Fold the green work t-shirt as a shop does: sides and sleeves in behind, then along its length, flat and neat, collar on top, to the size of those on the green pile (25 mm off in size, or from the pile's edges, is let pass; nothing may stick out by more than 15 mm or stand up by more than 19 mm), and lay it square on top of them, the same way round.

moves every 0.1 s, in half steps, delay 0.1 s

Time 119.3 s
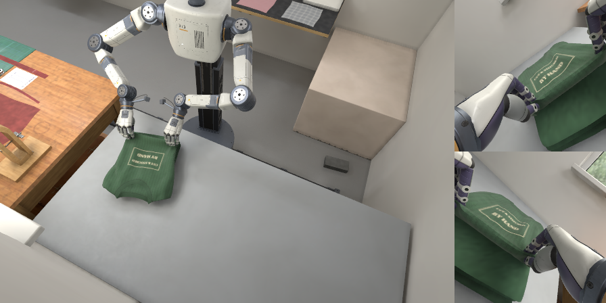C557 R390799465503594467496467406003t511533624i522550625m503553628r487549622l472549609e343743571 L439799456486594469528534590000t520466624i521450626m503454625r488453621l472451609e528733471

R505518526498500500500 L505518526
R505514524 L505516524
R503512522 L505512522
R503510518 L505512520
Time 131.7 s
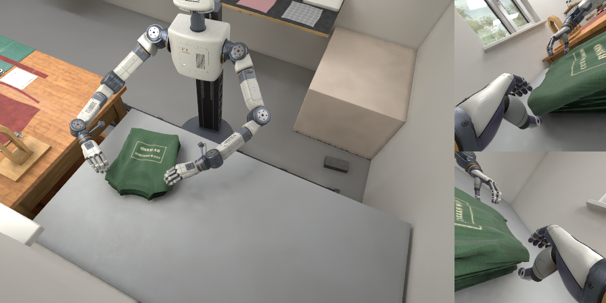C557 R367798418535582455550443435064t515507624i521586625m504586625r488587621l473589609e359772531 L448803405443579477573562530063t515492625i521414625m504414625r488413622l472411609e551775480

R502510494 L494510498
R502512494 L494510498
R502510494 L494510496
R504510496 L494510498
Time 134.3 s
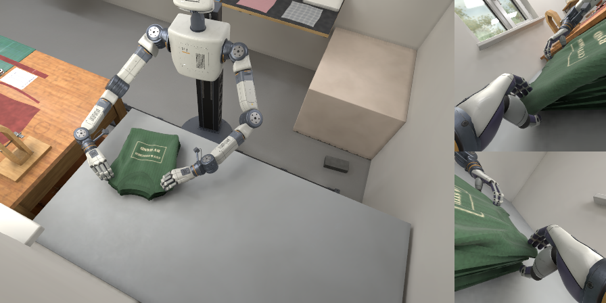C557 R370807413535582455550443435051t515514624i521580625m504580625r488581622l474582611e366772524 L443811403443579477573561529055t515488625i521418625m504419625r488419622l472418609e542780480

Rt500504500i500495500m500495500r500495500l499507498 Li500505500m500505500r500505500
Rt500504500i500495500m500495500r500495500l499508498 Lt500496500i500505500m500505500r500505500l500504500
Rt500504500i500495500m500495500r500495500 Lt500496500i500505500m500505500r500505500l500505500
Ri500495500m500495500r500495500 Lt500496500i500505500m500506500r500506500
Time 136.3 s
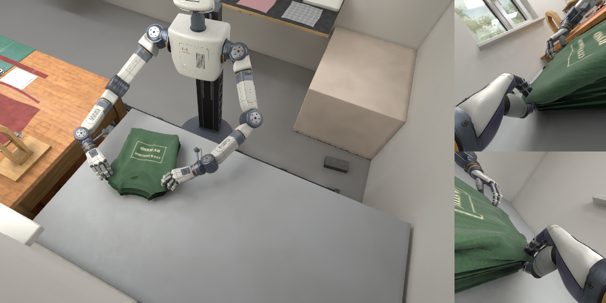C557 R370806413535582454550442436018t515521624i521556626m504553627r488550622l472590609e366772524 L443811403443579477573562529025t515461625i521419626m504422626r487450622l472451610e542780480

Rt501509499i500492498m500496498 Lt500493499i499500500
Rt502525494i499484495m501492495l500499500
R496508500502500500500t504539485i498476490m501488492
Rt504538483i497475488m501486492l500498501 Lt500497500
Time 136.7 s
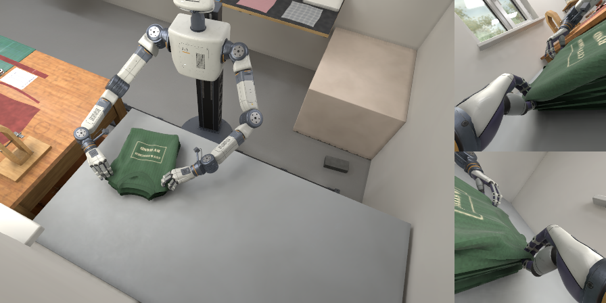C557 R370806413535581454550442436005t515532623i522552626m503552626r488547622l472589609e366771523 L443811403443579477573562529021t515456624i521418626m504422626r487452622l472451610e542780480

Ri497474488m502486493l500497501
R496514502502500500500t505533483i497474487m502485493 Lt502486493i500509499m501506498r500475500l498482501
R496514502t505534483i497473486m499485493l500499500 Lt504470485i500520497m501513497r500476500l500476500
Rt505536482m501485493 Lt506462477i500525495m501516496
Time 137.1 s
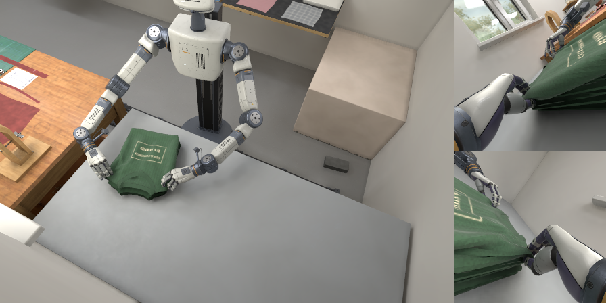C557 R371806413536581454550442436002t515533623i521551626m504550626r488547622l472586610e367771523 L443810403443579477573562529009t516446621i521422625m504422626r487436622l471437611e542780480

Lt505470481
Rl500499500
Rt505537481
Lr500499500
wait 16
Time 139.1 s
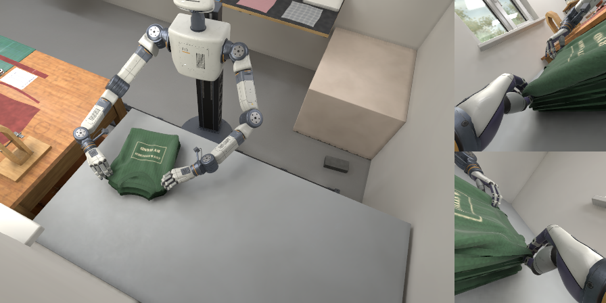C557 R370806413536581454550442436002t515533623i521551626m505550627r488548622l472585610e367771523 L443810403443578476573562529005t516442620i521422625m505422626r487430621l472427610e542780480

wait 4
R496512500 L502506498
R496510500 L502504498
R496508502 L502502498
R496506502 L502500498
R496504502 L504498498e510490494
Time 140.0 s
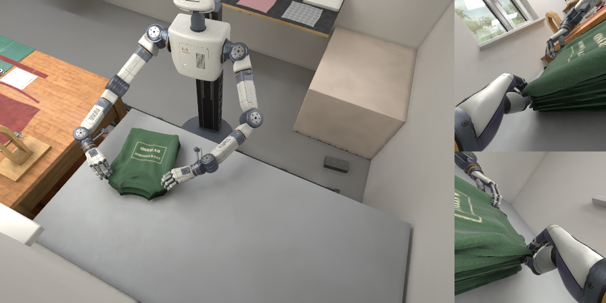C557 R370805413536581454550442436002t515534623i521551626m505550627r488548622l472585610e366771523 L443810403443579477573562529004t516442620i521423625m505423626r487430621l472427610e542779480

R496502500 L504496498
R496500500 L504494498
R496498500e492492502 L502492498
R498496500e492492504 L502492498
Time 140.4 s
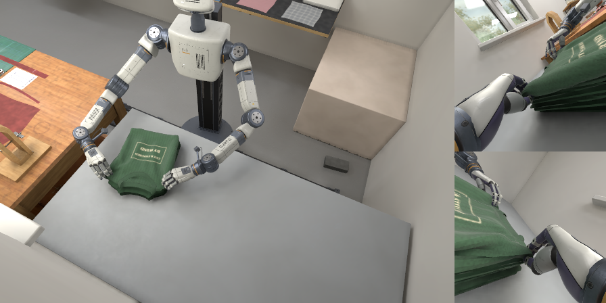C557 R370805413536582455550442436002t515534623i521551626m505550627r488548622l472585610e365771524 L444808403443579477573561529004t516442620i521423625m505424626r487430621l472427610e544778479

R498494500 L502492498
R498496500 L502494500
R498496500 L502494500
hold
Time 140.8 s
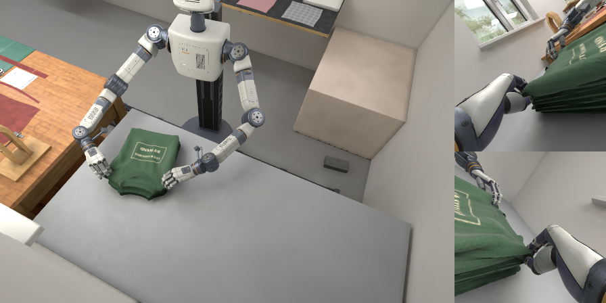C557 R370804413536582455550442436001t515534623i521551626m505551627r488547622l472585610e364771524 L444807403443579477573561529003t516442620i521423625m505424626r487430621l472427610e545777479

L502498498
Rm500484491
hold
hold
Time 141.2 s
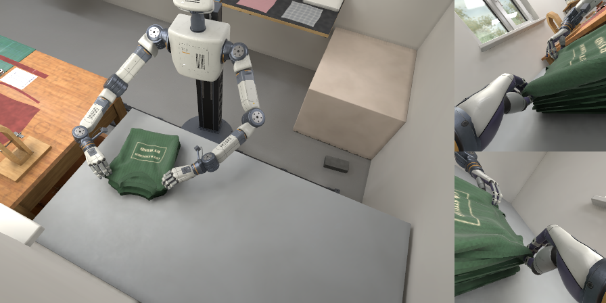C557 R370803413536582455550442436001t515534623i521550626m504550627r488547622l472585610e364770524 L444807403443579477573561529003t516442620i521423625m505424626r487430621l472427610e545777478

hold
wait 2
R500492502 L500492502
R500484504502500502500 L502482504502500498500
R500476506504500504500 L502474504
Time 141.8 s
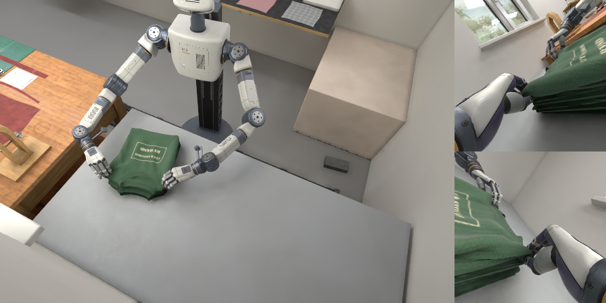C557 R370802413535582455550443435001t515534623i521550626m503550627r488547622l472585610e363770525 L444805403444579477574561529003t516442620i521423625m505424626r487430621l472427610e546776478

R500472506 L502472506502500496500
R500468506504500502500 L502466506502498496500
R500466506504500502500 L502464506502498494500
R500462508504500504500 L502462508504500494500
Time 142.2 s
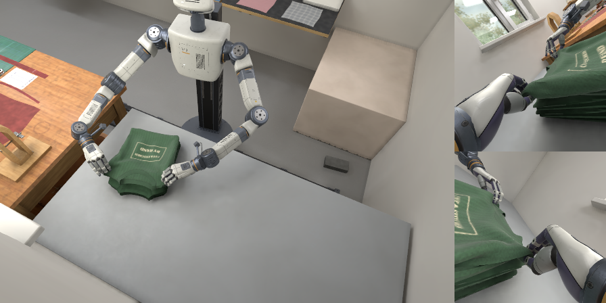C557 R370796415534584458552446434001t515534623i521550626m503550627r488547622l472585610e360768527 L445799404446581478575558531003t516442620i521423625m505424626r487430621l472427610e549769476

R500462508504500504500 L502460508e516454488
R500462508504500504500 L502460506502500496500e514454488
R500462508504500504500 L502460506502500494500
R502464508504500504500 L504462506504500494500
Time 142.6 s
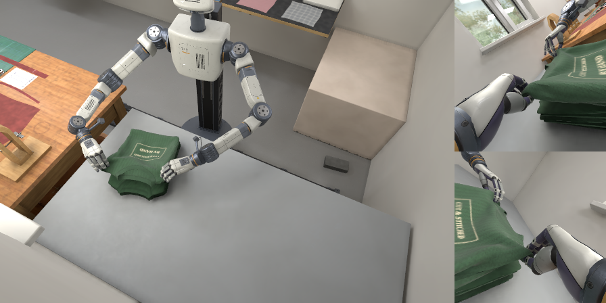C557 R370788416531586460553449432001t515534623i521550626m503550627r488547622l472585610e357765529 L445791406449584479577555531003t516442620i521423625m505424626r487430621l472427610e552760473

R502464508504500504500 L502462508504500494500
R502466506504500502500 L502466506
R500470506504500502500 L502468506502500496500
R500474506 L504474504502500496500
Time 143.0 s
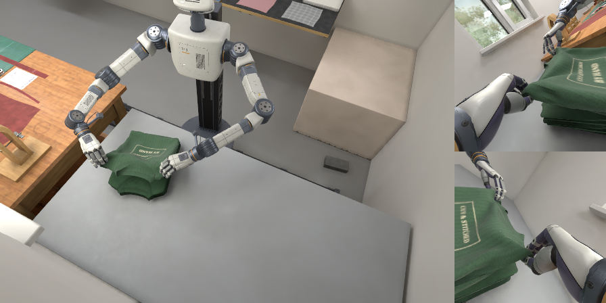C557 R371782418530588462554452431001t515534623i521550626m503550627r488547622l472585610e355762530 L445784407452585481579552532004t516442620i521423625m505424626r487430621l472427610e553753472

R498478504502500502500 L502478504502500496500
R498486502 L500486504
hold
hold
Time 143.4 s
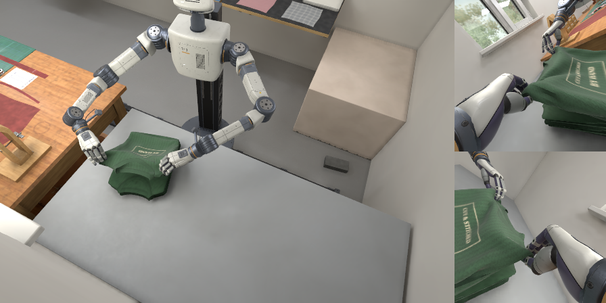C557 R371778418529588463554453430001t515534623i521550626m503550627r488547622l472585610e354760530 L446781408453586481580550533004t516442620i521423625m505424626r487430621l472427610e554751472

hold
hold
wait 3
R500510498 L500510496
R500520496498500500500 L500520496498500502500
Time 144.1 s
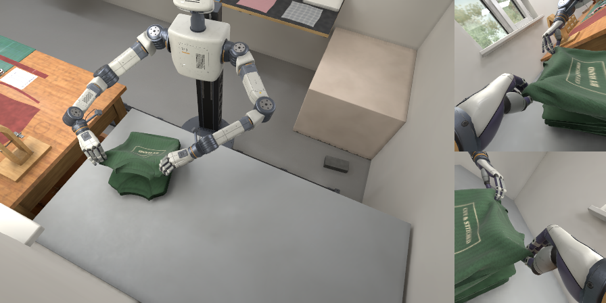C557 R371779418529588463554453430001t515534623i521550626m503550627r488547622l472585610e354761530 L446782408453586481580550532004t516442620i521423625m505424626r487430621l472427610e553751472

R500530494496500498500 L498528494498500504500
R498534494 L498534494498500506500
R498536494496500496500e508514498 L498538492498500506500
R500538492496500496500 L498542492498500506500
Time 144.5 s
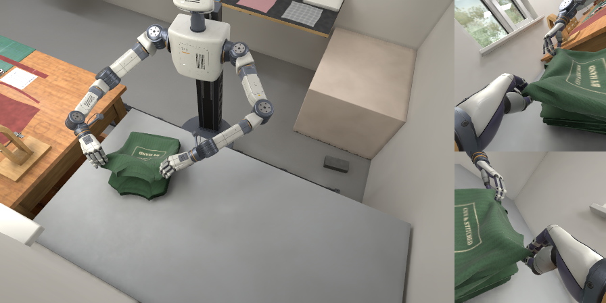C557 R371786417531587461553450432001t515534623i521550626m503550627r488547622l472585610e356764530 L445788407450584480578554532003t516442620i521423625m505424626r487430621l472427610e552758473

R500542492496500496500 L498542492498500506500
R500542492496500496500 L496542492498500506500
R500544492496500496500 L498544492496498506500
R502542492496500498500 L496542492496500506500
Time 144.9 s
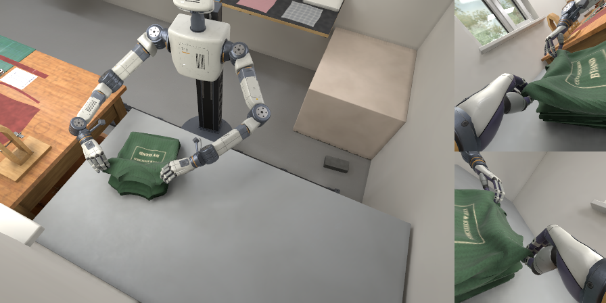C557 R371794415533584458552447433001t515534623i521550626m503550627r488547622l472585610e359768528 L444797405446582479576558531003t516442620i521423625m505424626r487430621l472427610e549767475

R500538492496500498500 L498540492496500506500e484536510
R500536494496500498500 L496536494e482530509
R500532494496500498500 L498532494498498504500e484528508
R500524496496500498500 L498524494
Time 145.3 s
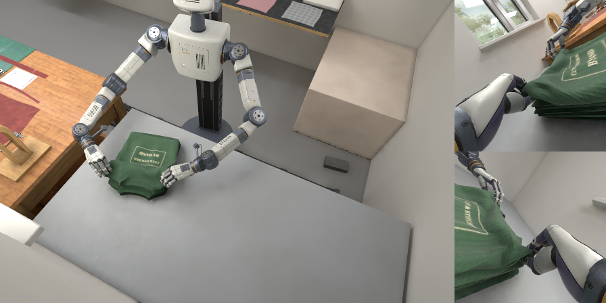C557 R371802413535583456551444435001t515534623i521550626m503550627r488547622l472585610e363771526 L443804403444579477574561530003t516442620i521423625m505424626r487430621l472427610e545775477

R500514498 L498514498498500502500
hold
L500502500
hold
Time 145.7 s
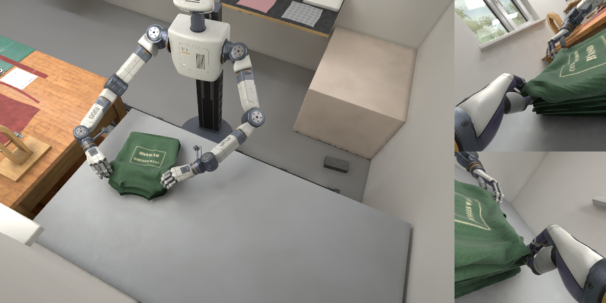C557 R371803413535582455551443436001t515534623i521550626m503550627r488547622l472585610e364771525 L443806403443579477573562529003t516442620i521423625m505424626r487430621l472427610e544776478

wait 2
R498500500t505532485i497479490m502489493r499503500 L500498500t503479486i499520495
R496498502t502511496i500503500m500508499r498515502 L502498500t501498497i499517498m499512498r500501500l500502500
R494498502t500485502i500526502m499522500r498531501l500501499 L502498500t499522503i500512499m499510499r500502500l500503500
R494498504t500475501i500531500m498529500r500536501l500502499 L502498500t499529504i500510500m499508499r500503500l500504500
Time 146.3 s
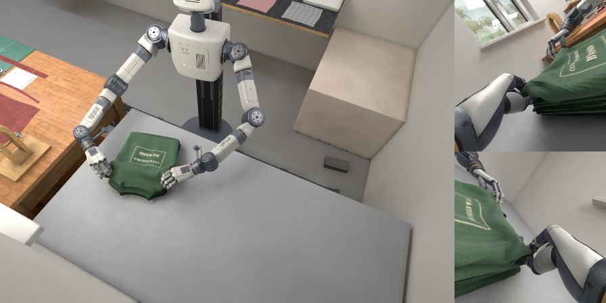C557 R370803413535582455551443436003t515536622i522554626m506555626r486555623l472585610e364771525 L443806403443579477573562529005t515446621i521426625m504427626r487431621l472428610e544776478

R496498504t500469502i498527498m499523499r501525499 L504496500t500528503i500507500m500506500
R496498504t500483500i499515497m500515498r501510498 L504496500t500521501i500504500m500504500
R494498504t500495500i500506499r501502498 L504496500502500500500t500506500i500502500
R494498504500502498500 L502496500t500498500i500499500
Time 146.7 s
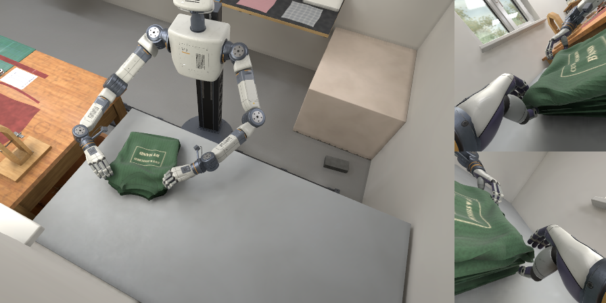C557 R370803414535582455551443436060t515508624i521584625m504583625r487585622l472587609e363771526 L444805403443579477573562529028t515477624i521435625m504434626r487434621l472431610e545776478

R494498504 L502496498i500499500r500500501
R496498504i500499500 L502496500i500499500
R496498504 L504496500m500500499r500499501
R496498504 L504496500t500499500
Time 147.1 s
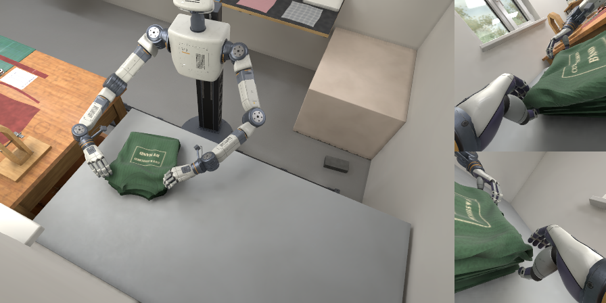C557 R368802415535582454550442435061t515509624i521585625m504585625r487585622l472587609e362772527 L444804403443579477573561530024t515473624i521434625m504435626r487434622l472431610e546775478

R494492508
R492486512
R486480516 L500498500r501499500
R485476520 Lr501499499
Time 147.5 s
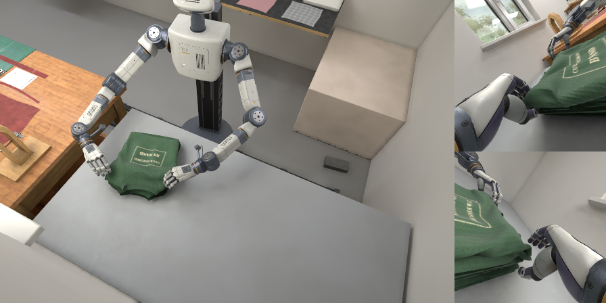C557 R367801417535582454550443435060t515509624i521584625m504585625r487585622l472587609e360772530 L445804403443579477573561530024t515473624i521434625m504434625r487433622l472431610e546775478

R485474522 Lm500499500
R485476524
R483474525e473488525
R483474523e477488523
